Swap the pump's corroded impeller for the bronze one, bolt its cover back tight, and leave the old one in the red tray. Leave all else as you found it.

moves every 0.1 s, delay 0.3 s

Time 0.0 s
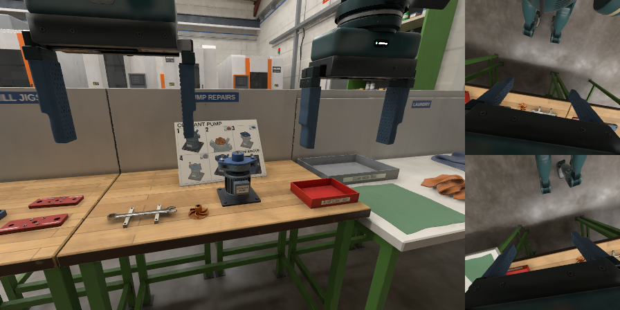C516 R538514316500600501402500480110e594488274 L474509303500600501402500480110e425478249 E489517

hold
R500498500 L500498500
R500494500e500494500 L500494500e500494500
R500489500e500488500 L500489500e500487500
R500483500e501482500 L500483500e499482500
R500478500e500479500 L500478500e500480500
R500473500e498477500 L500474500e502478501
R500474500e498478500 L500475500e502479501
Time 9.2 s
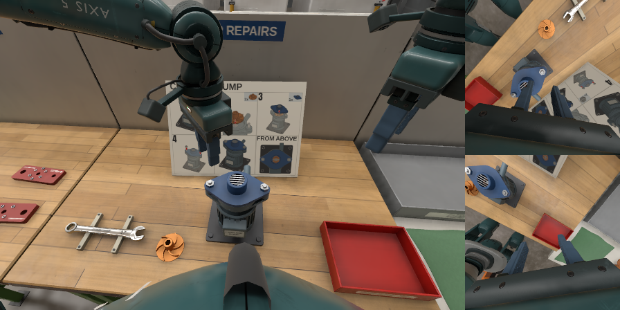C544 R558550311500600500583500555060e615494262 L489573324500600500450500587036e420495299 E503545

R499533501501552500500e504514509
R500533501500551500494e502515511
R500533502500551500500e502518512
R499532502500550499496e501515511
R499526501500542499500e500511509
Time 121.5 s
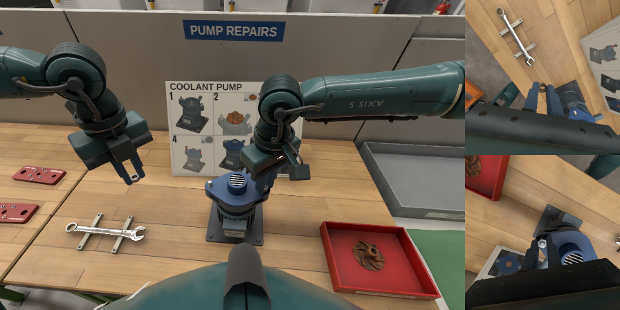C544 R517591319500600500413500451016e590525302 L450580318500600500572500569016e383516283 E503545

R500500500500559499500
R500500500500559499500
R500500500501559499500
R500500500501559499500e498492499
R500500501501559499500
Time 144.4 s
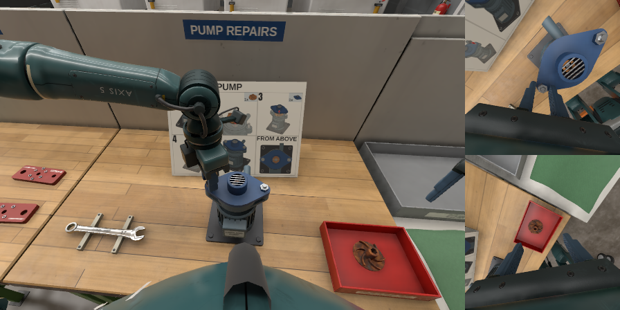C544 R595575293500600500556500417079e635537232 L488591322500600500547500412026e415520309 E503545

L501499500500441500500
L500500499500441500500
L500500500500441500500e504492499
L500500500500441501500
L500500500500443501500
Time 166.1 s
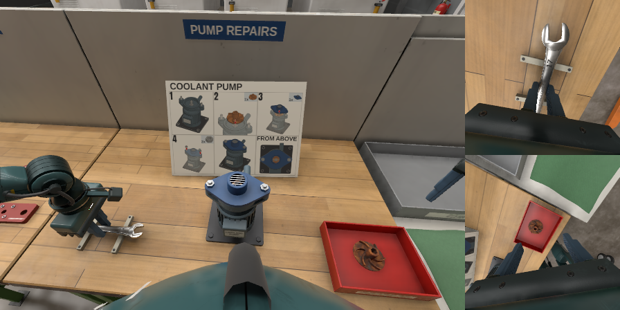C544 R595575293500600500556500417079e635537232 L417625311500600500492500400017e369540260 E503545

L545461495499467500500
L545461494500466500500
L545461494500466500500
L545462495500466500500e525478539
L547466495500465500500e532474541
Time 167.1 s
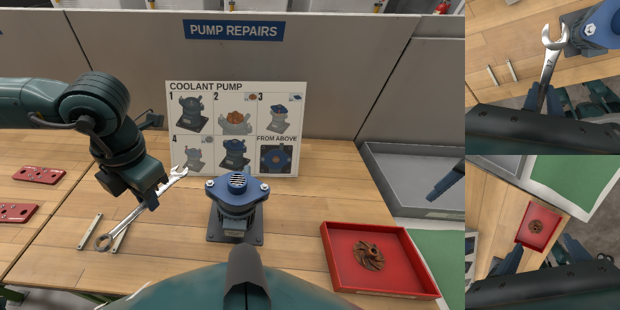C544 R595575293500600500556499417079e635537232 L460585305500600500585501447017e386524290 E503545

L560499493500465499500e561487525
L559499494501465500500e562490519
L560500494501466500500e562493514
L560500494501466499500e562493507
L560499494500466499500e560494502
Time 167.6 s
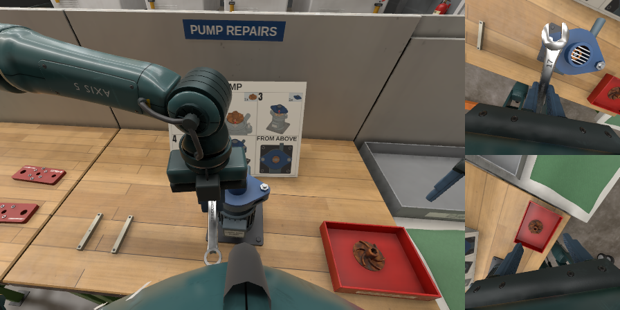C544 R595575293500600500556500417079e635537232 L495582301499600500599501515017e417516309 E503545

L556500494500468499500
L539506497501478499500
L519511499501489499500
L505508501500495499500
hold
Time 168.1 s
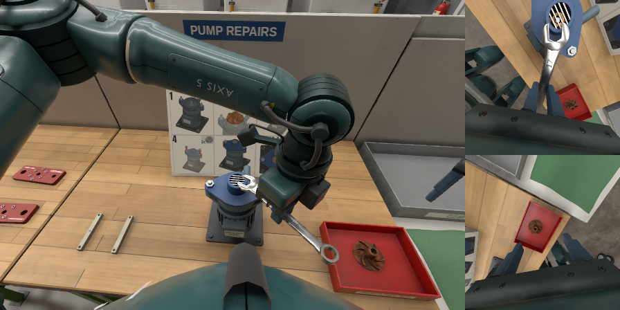C544 R595575293500600500556500417079e635537232 L526583297499600500574501568017e450513312 E503545

hold
hold
L505501501500503500500
L511504501500506500500
L518506501500508500500
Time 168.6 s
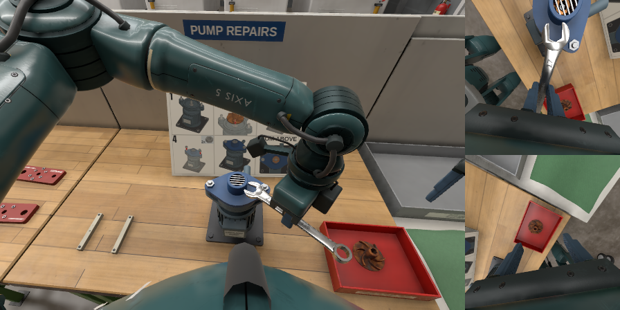C544 R595575293500600500556500417079e635537232 L528586297500600500569500573017e455514312 E503545

L521508501500510500500
L518510501500509500500
L513512501500507500500
L505511501
L499509502
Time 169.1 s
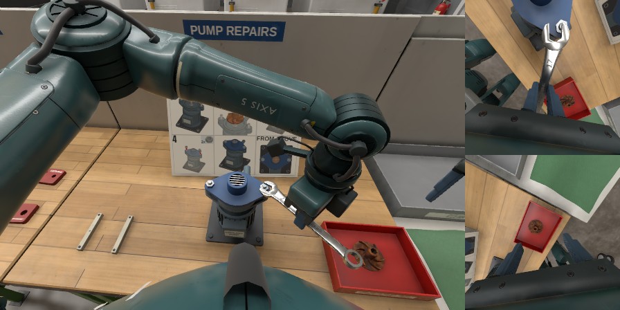C544 R595575293500600500556500417079e635537232 L536589297500600500578500563017e462517311 E503545

L496504502
L496501502
L498499502
L500500504501499500500
L503500509501493500500
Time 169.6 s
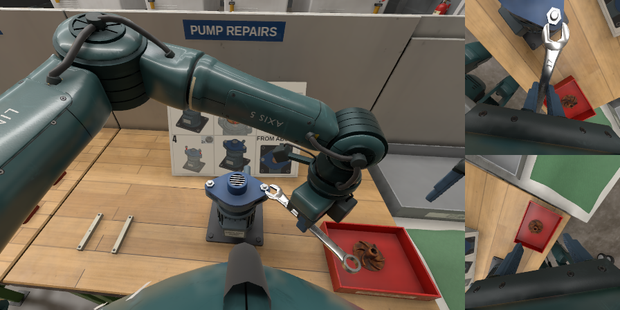C544 R595575293500600500556500417079e635537232 L538593298500600499581500559017e465520311 E503545

L507500513501487500500
L508500515500483501500
L506500516500484501500
L500500512501490500500
L495499507
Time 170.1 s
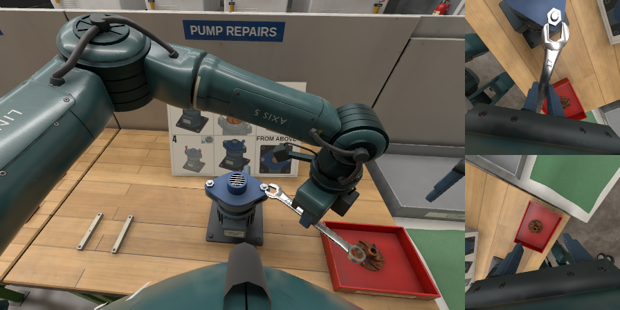C544 R595575293500600500556500417079e635537232 L540593301501600500572500570017e466521311 E503545

L492499504
L492499503
L495500502
hold
hold
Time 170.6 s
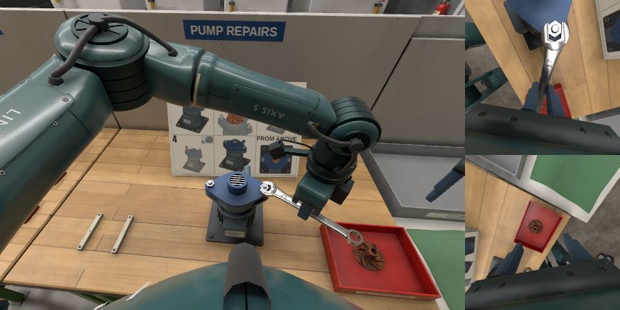C544 R595575293500600500556500417079e635537232 L539593305500600500562500578017e465521311 E503545

hold
L497499497500506500500
L493499493500513500500
L488499489500521500500
L483500486500528501500
L480500486500531501500
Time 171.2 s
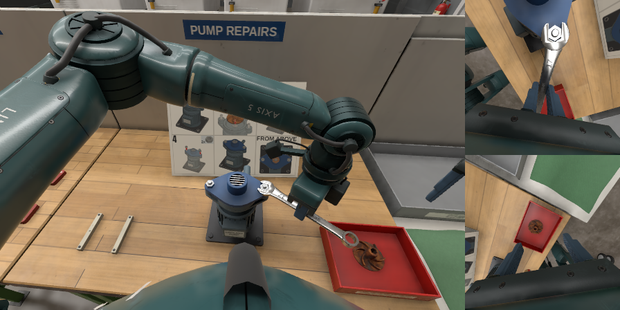C544 R595575293500600500556500417079e635537232 L537593304500600500567500574017e464520312 E503545

L478500488500531501500
L476501490500531501500
L475501492500531501500
L475501495500529501500
L477501497499526501500
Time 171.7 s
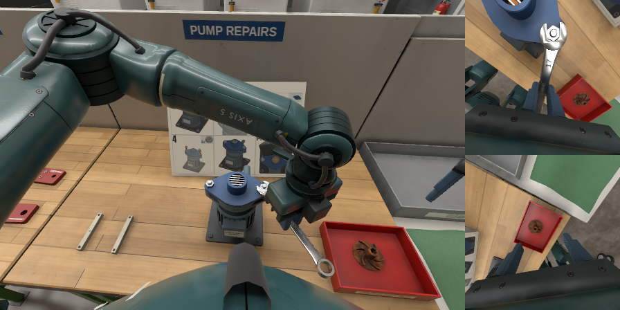C544 R595575293500600500556500417079e635537232 L529593298501600500594499535018e456520313 E503545

L479501499499522502500
L481501500500519502500
L482501501500518502500
L482501502500518502500
L482501503500518502500
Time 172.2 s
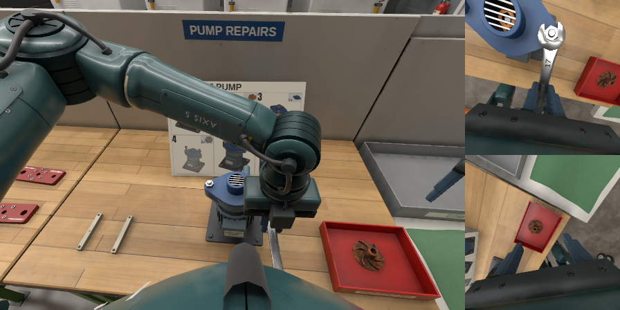C544 R595575293500600500556500417079e635537232 L520593296502600500600498496018e447521314 E503545

L482501504500517502500
L483501504500514502500
L485501504500511502500
L488501504500507503500
hold
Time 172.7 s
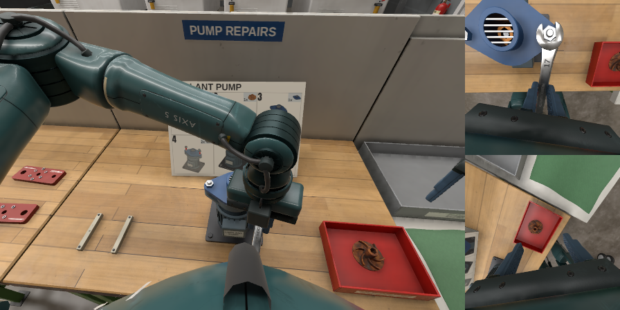C544 R595575293500600500556500417079e634537232 L514593297502600500594498467019e440521315 E503545

hold
L495501502501498502500
L499501501501494502500
L502501500500491502500
L505501498500491501500
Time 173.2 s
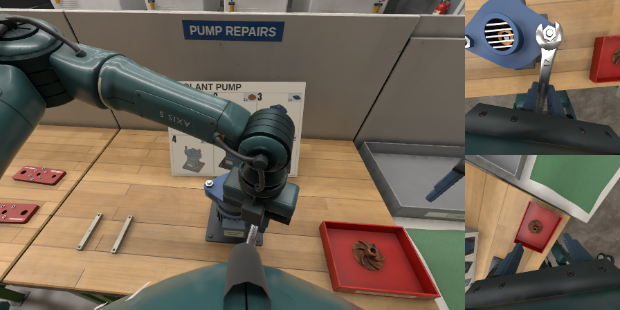C544 R595575293500600500556500417079e634537232 L512593297502600499592498461019e438522315 E503545

L505500495500493501500
L503500491
L502499486500498500500
L505499483500496499500
L515500488500486500500
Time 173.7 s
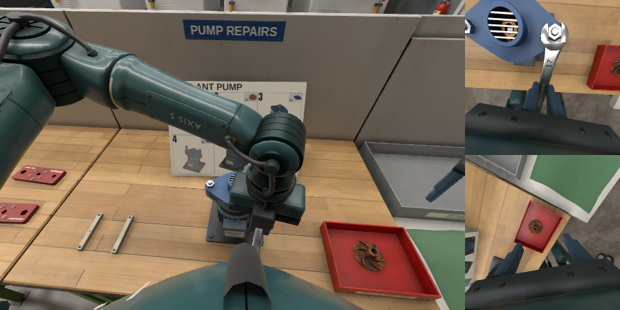C544 R595575293500600500556500417079e635537232 L514593295499600500597500475017e443521314 E503545

L526500495500475500500
L531499502500470500500
L531499506500470500500
L529500509500470500500
L528500511501471500500
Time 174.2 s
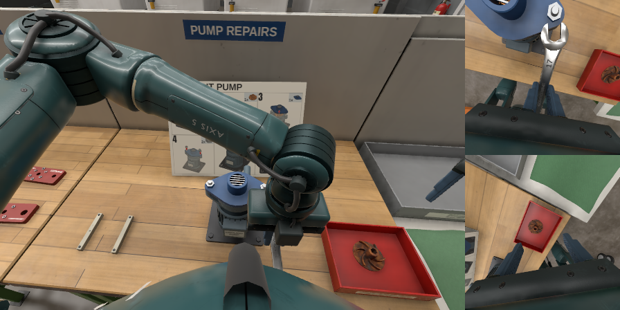C544 R595575293500600500556500417079e635537232 L522593290500600500600500501017e451521314 E503545

L522500510501478499500
L514499508500487499500
L506499504500494500500
hold
L500500500
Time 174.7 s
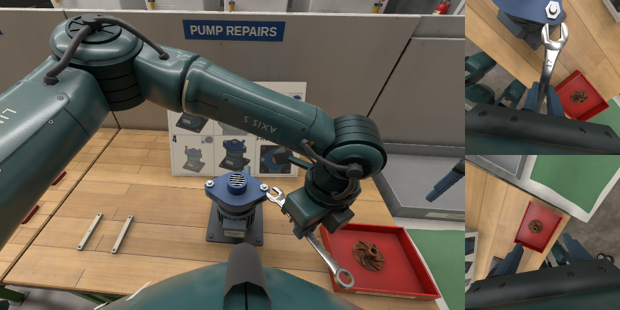C544 R595575293500600500556500417079e635537232 L536593294500600500589500546017e463521312 E503545

hold
hold
L498499502
L495499503
L495500503
L496500503
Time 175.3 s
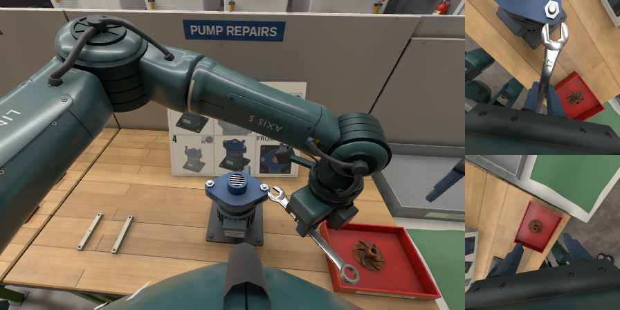C544 R595575293500600500556500417079e635537232 L537593295500600500586500551017e465521311 E503545

L498500503
L500500504500498500500
L504500508500492500500
L508500512501486500500
L509500515501483500500
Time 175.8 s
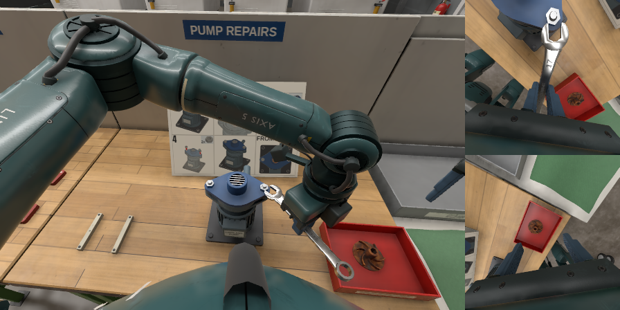C544 R595575293500600500556500417079e635537232 L536593296500600500586500550017e463521312 E503545

L507500515501484500500
L501500512501490501500
L494500509501497501500
L489500508
L488500508
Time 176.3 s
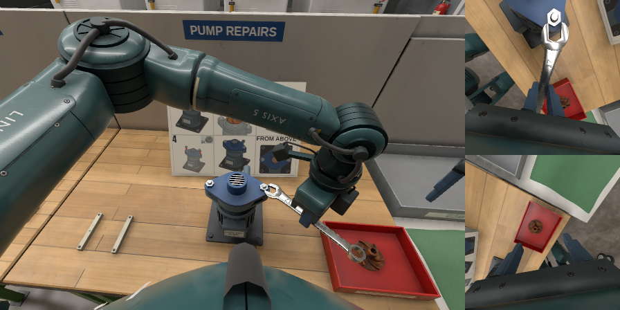C544 R595575293500600500556500417079e635537232 L540593301501600499572500569017e465522311 E503545

L495499504
hold
hold
hold
L497500498500506500500
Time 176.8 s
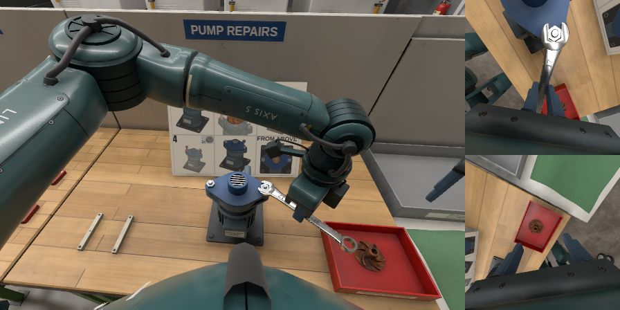C544 R595575293500600500556500417079e635537232 L537593303500600500570500572017e463521312 E503545

L493500494500513500500
L488499491500520500500
L483499488500526500500
L476499484499531501500
L472499484499532502500
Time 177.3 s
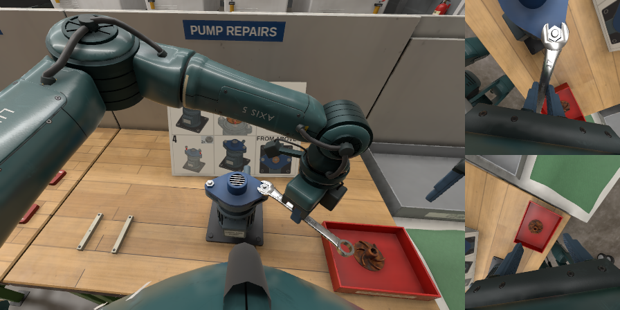C544 R595575293500600500556500417079e635537232 L535593302500600500575500566017e462521312 E503545

L470499487499531503500
L469500490499530503500
L467500492499530503500e480497501
L466500495499530504500
L468500498499527504500
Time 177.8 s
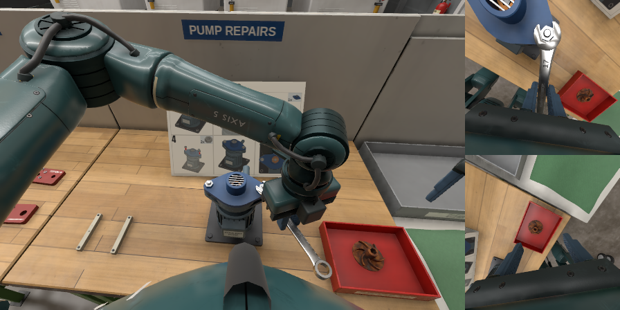C544 R595575293500600499556500417079e634537231 L528593298503600501597497525020e453521313 E503545

L471500500500522504500
L472500501500519505500
L472500503500518505500
L473500504500517505500
L473500505500516505500
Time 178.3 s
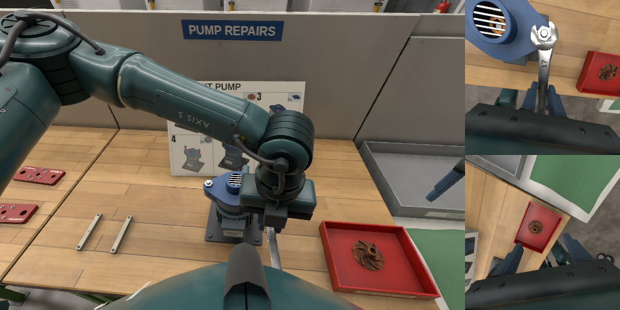C544 R595575293500600500556500417079e634537232 L519593296504600500599496484021e443521314 E503545

L473500507501516505500
L473500508501516505500
L475500508501514505500
L477500508501511505500
L479500508
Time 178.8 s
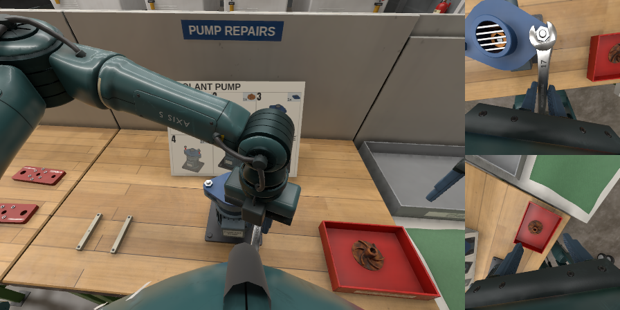C544 R595575293500600500556500417079e634537232 L513593297504600499591496459021e437522315 E503545

hold
hold
L485500505501497505500
L489500504501492506500
L494500502501489505500
